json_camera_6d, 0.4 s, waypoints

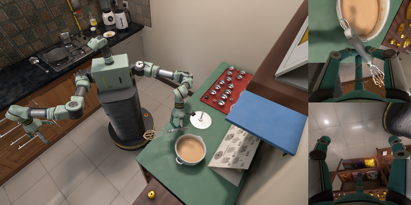R -726 206 1032, 6 63 77, 98 -18 6, 142, tips 0 -82 147, 71 41 147, -71 41 147. L 155 168 1026, 0 93 37, 23 36 -91, 15, tips 0 23 146, 9 -8 143, -8 -8 143. Base. Camera 1069, -6 -63 -77
{"right": {"position": [-0.726, 0.206, 1.032], "rotation": [-0.177, -0.755, 0.631, 0.982, -0.177, 0.064], "gripper": 0.142, "thumb": [0.000, -0.082, 0.147], "index": [0.071, 0.041, 0.147], "middle": [-0.071, 0.041, 0.147]}, "left": {"position": [0.155, 0.168, 1.026], "rotation": [0.973, -0.081, 0.217, 0.231, 0.357, -0.905], "gripper": 0.015, "thumb": [0.000, 0.023, 0.146], "index": [0.009, -0.008, 0.143], "middle": [-0.008, -0.008, 0.143]}, "base": [0.000, 0.000, 0.000]}

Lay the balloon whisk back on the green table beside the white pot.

{"right": {"position": [-0.725, 0.206, 1.032], "rotation": [-0.177, -0.755, 0.631, 0.982, -0.178, 0.063], "gripper": 0.142, "thumb": [0.000, -0.082, 0.147], "index": [0.071, 0.041, 0.147], "middle": [-0.071, 0.041, 0.147]}, "left": {"position": [0.129, 0.186, 1.075], "rotation": [0.852, -0.249, 0.461, 0.522, 0.478, -0.707], "gripper": 0.000, "thumb": [0.000, -0.001, 0.133], "index": [0.012, 0.007, 0.140], "middle": [-0.008, 0.009, 0.137]}, "base": [0.000, 0.000, 0.000]}
